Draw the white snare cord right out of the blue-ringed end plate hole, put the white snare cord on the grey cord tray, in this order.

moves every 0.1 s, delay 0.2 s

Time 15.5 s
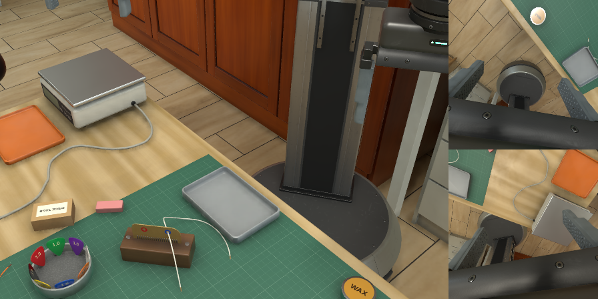C539 R447579430500600500403500524110e414497478 L554588369500600500403500524110e587555436

hold
R500502500 L500502500
R500508500e500508500 L500508500e500508500
R500517500e500517500 L500517500e500517500
R500525500e500524500 L500525500e500524500
R500529500e500527500 L500529500e501525501
R500527500e500526500 L500527500e501524501
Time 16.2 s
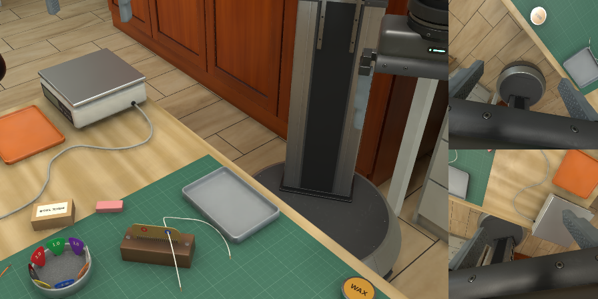C539 R447583431500600500403500524110e414503478 L554593370500600500403500524110e587560436

R500523500e500523500 L501524500e501523500
R501521500e500522500 L500521500e500522500
R501522501e500523500 L501522500e500523500
R500522500e500523500 L500522500e500523500
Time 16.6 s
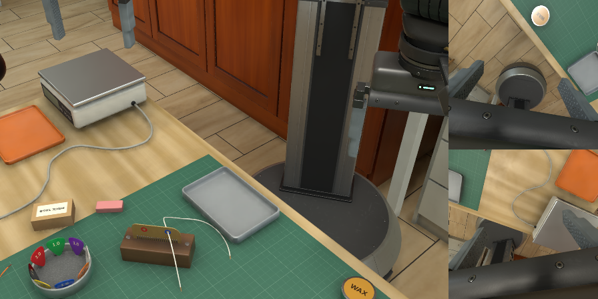C539 R447593430500600500403500524110e414512478 L554603369500600500403500524110e587569436

R500522500e500522500 L500522500e499523500
R500518500e499520500 L500518500e498522500
R500510500e499513500 L500510500e498515499
R500503500
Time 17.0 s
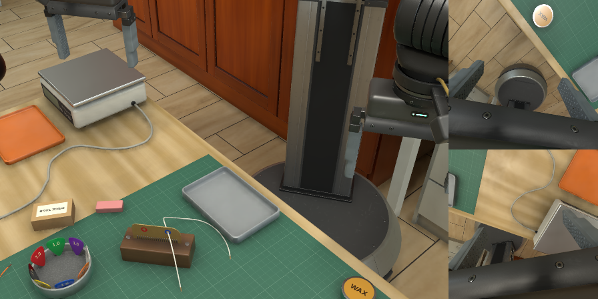C539 R447602430500600500403500524110e414521478 L554612369500600500403500524110e587578436

hold
hold
hold
hold
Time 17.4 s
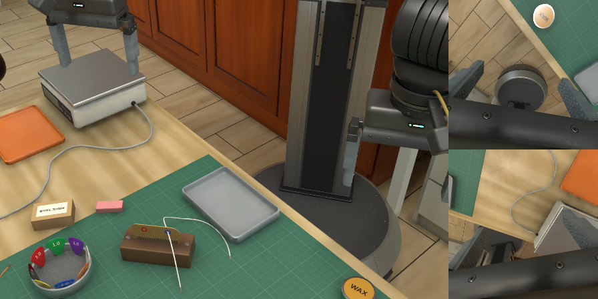C539 R447603430500600500403500524110e414522478 L553613369500600500403500524110e587580436

R504500493500499500500e504495492
R508499485500498500500e509491483
R514497473500497500500e516484472
R518497465500496500500e522480466
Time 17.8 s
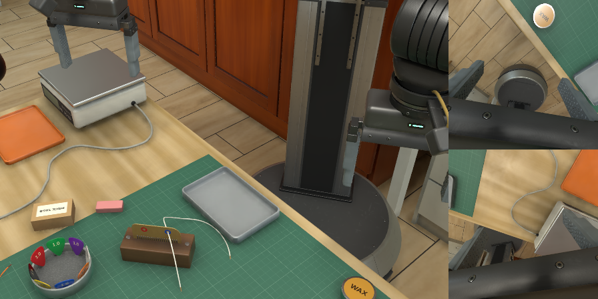C539 R448604428500600500403500523110e415521475 L553613369500600500403500524110e587580436

R522496456500495500500e530476458
R524496451500494500500e537472455
R526496448500493500500e544478454
R526495448499493500500e545487459
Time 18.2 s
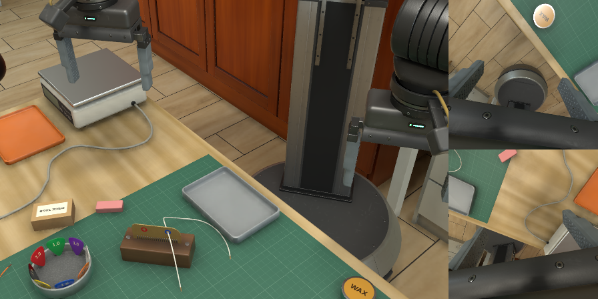C539 R456603413500600501401500517110e427512460 L554613369500600500403500524110e587580436

R526496448499493500500
R525495448499494501500
R525496450500494501500
R524497453500494500500
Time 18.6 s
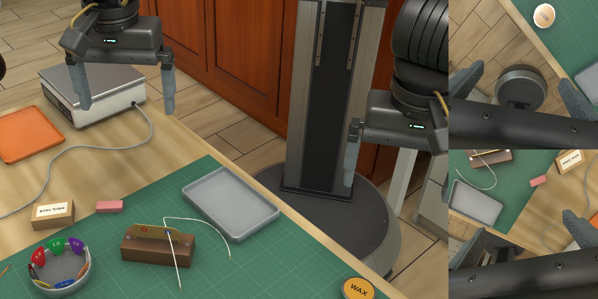C539 R465601395500600500400500509110e440509449 L554613369500600500403500524110e587580436

R521498461500495500500
R516498469499496500500
R508499483
hold
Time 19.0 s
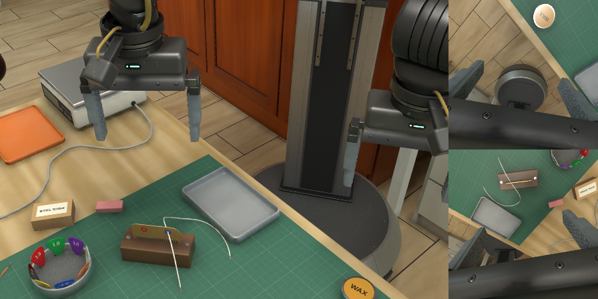C539 R476600377500600501400500501110e468512435 L554613369500600500403500524110e587580436

R499500500
hold
hold
R500508499499500501460
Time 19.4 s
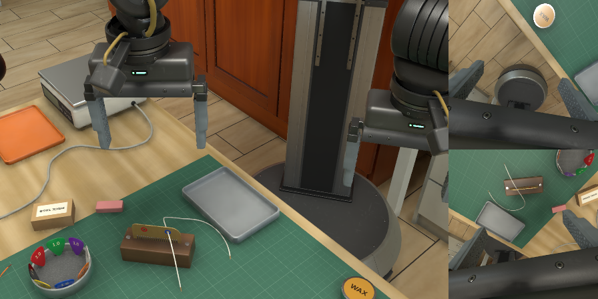C539 R476599375500600500400500500110e471513434 L553613369500600500403500524110e587580436

R500517499499500501460
R500530500498500501460
R500538499497500500460
R500546499496500500460
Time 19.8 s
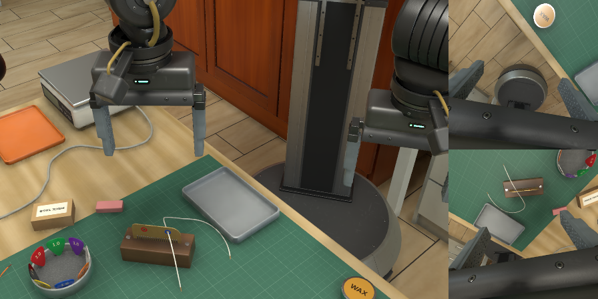C539 R476605375499600499400499500089e471516434 L554613369500600500403500524110e587580436

R500547499496500501460
R501541500497500501464
R501534500
R500528499498500500500
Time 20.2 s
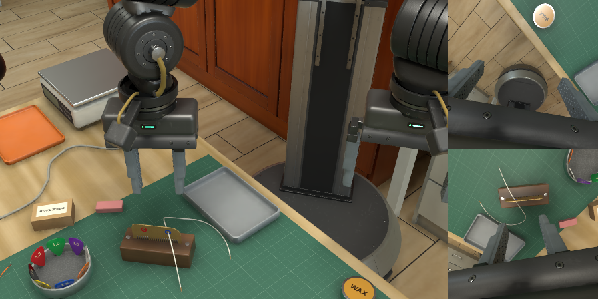C539 R476623375499600494400499500031e472528435 L553613369500600500403500524110e587580436

R500525499
R499521500
R500517500
R501511500
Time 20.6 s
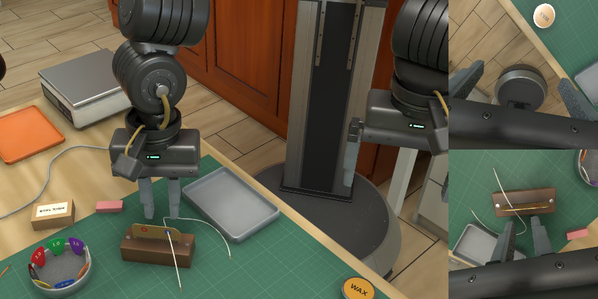C539 R476632374499600493400499500024e475535436 L554613369500600500403500524110e587580436

hold
hold
R499499500500500500476
hold
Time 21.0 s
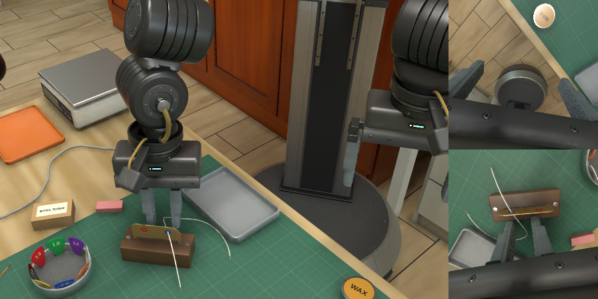C539 R477636375499600493400499500024e479539436 L554613369500600500403500524110e587580436

hold
R501500500
hold
hold
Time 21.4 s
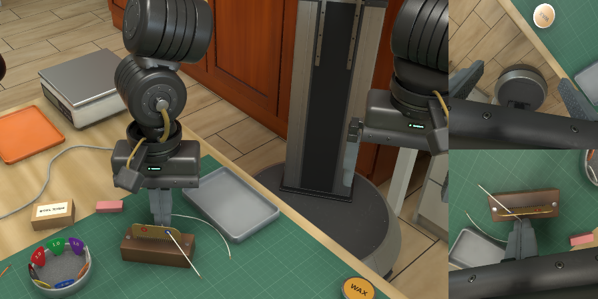C539 R476635374499600493400499500000e479539436 L554613369500600500403500524110e587580436

hold
hold
R502496507501500500500e487488501
R504490513502500500500
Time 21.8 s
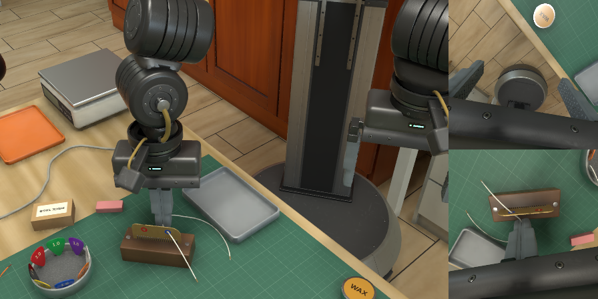C539 R476635374499600493400499500000e479539436 L554613369500600500403500524110e587580436

R505480518502500500500
R506474520502500499500
R504467520502500499500
R502463519503499499500
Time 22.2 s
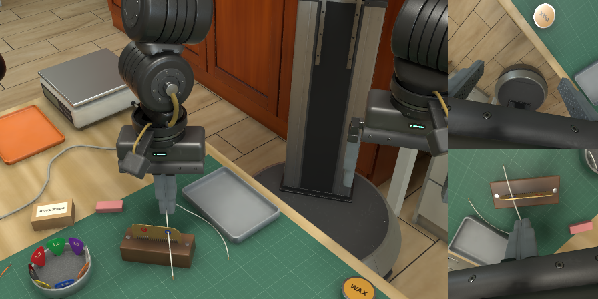C539 R478629380499600495400499500000e468531437 L554613369500600500403500524110e587579436

R501459516503497500500
R502455514503494500500
R506450511503489500500
R511447507502483499500e495459502
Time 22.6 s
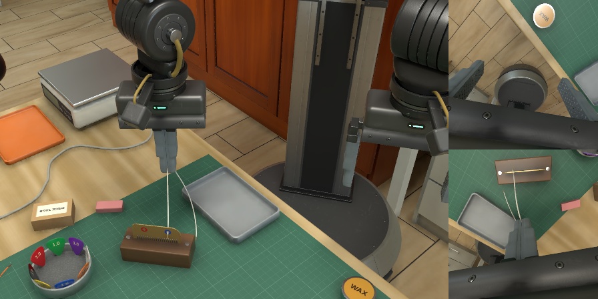C539 R479614387499600498400499496000e457519439 L554613369500600500403500524110e587579436

R516453503502477499500
R518464500501473500500
R518480499501470500500
R515491499501470500500 L500500500
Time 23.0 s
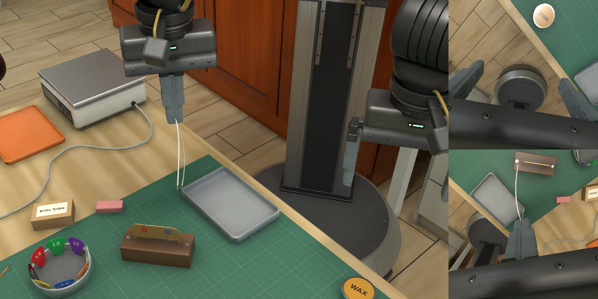C539 R484596389500600500405500469000e457505439 L554613369500600500403500524110e587579436

R514498499501470500500
R513500499500470500500
R514499499500470500500
R514499500500471500500e512491497
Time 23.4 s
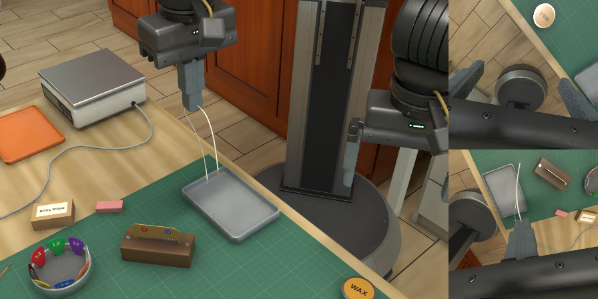C539 R489594388500600500425500434000e462502438 L553613369500600500403500524110e587579436

R512499500500474500500
R510500500500478500500
R508499499500484500500
R505500500500488500500
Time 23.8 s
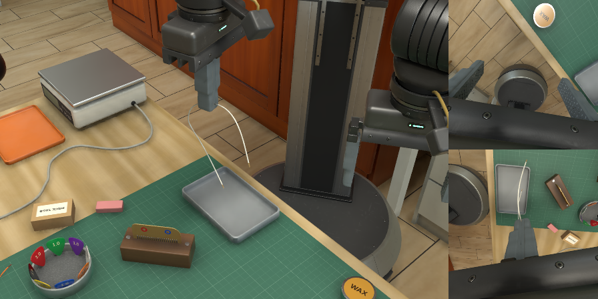C539 R494594388500600500453500412000e466499437 L554613369500600500403500524110e587580436

hold
R501500500
hold
hold
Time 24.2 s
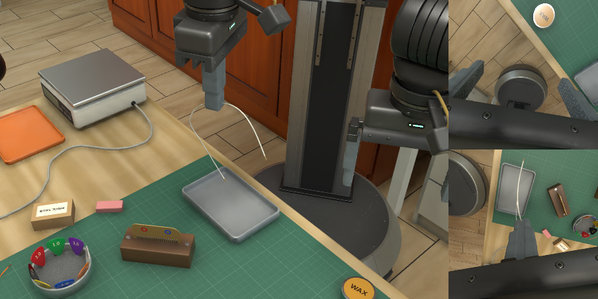C539 R495594388499600500463500407000e467499437 L553613369500600500403500524110e587580436

hold
hold
hold
hold
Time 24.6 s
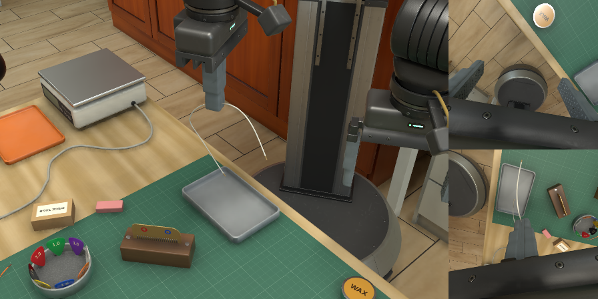C539 R495594388500600500463500407000e467499437 L553613369500600500403500524110e587580436

hold
hold
hold
hold
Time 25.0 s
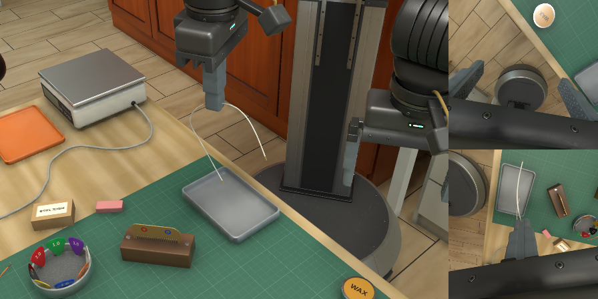C539 R495594388500600500463500407000e467499437 L554613369500600500403500524110e587580436

hold
hold
R500500500500499500500
hold
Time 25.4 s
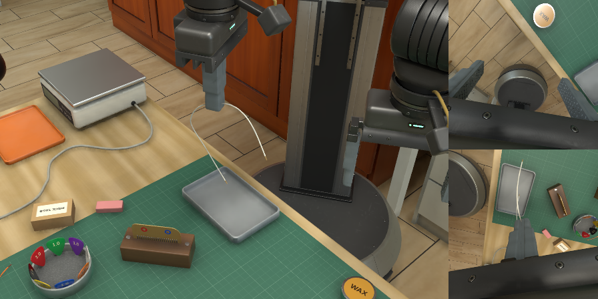C539 R495594388500600500463500407000e467499437 L554613369500600500403500524110e587580436

hold
hold
hold
hold
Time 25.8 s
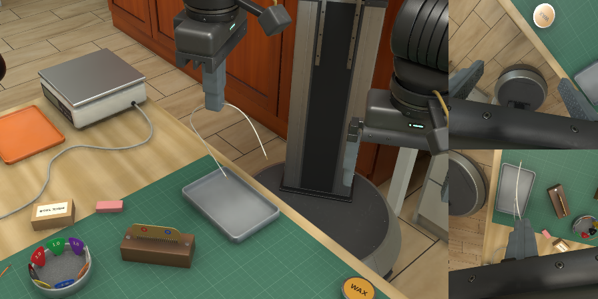C539 R495594388500600500463500407000e467499437 L554613369500600500403500524110e587580436

hold
hold
hold
hold
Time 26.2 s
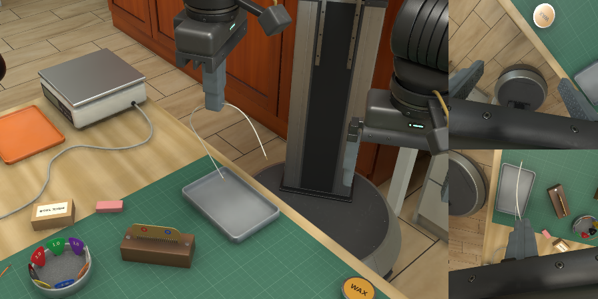C539 R495594388500600500463500407000e467499437 L553613369500600500403500524110e587580436

hold
hold
R501506502
R503514504
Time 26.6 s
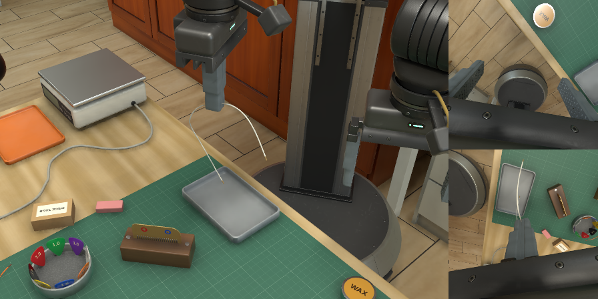C539 R495594388500600500463500407000e467499437 L553613369500600500403500524110e587580436

R504525507
R505532508500501499500
R504540506
R502545503
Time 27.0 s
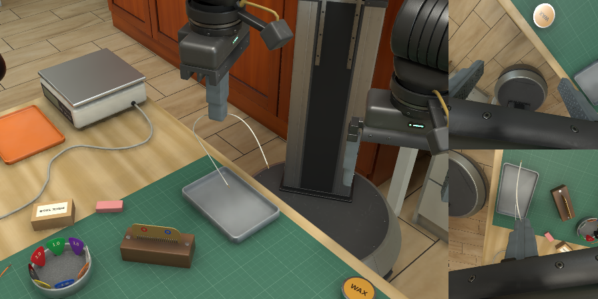C539 R497602390500600500463500407000e467505436 L554613369500600500403500524110e587580436

R500549500e510532496
R499550497
R499550496
R499548498e511542502
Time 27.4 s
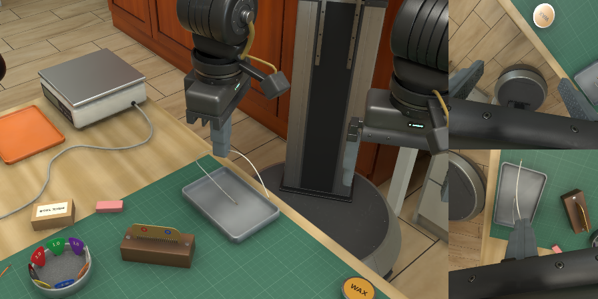C539 R497621391500600501463501407000e470517435 L553613369500600500403500524110e587580436

R496544503e506540503
R494537508
R490526514
R487516518
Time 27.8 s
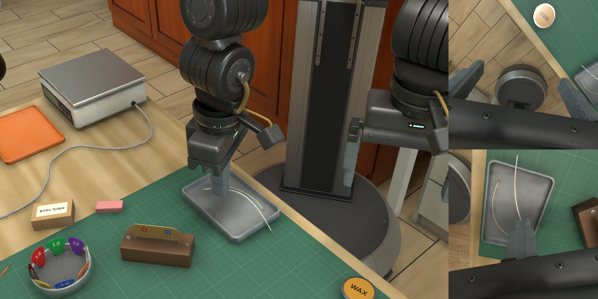C539 R496638391500600501463501407000e473532436 L554613369500600500403500524110e587580436

R486508518
R488505516500499500500
R493502509500497500500
R499501502500494500500
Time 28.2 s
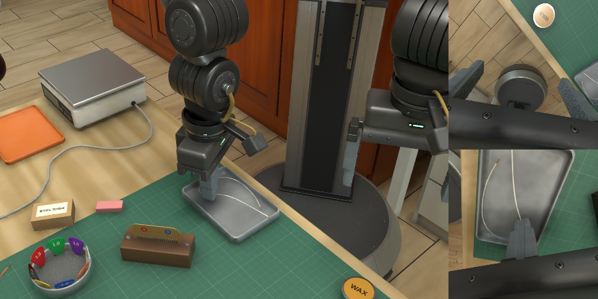C539 R491643398500600500463500407000e466534438 L553613369500600500403500524110e587580436

R502500497500491500500
R504499496500488500500
R503499496500486500500
R503499496500486500500e505501499
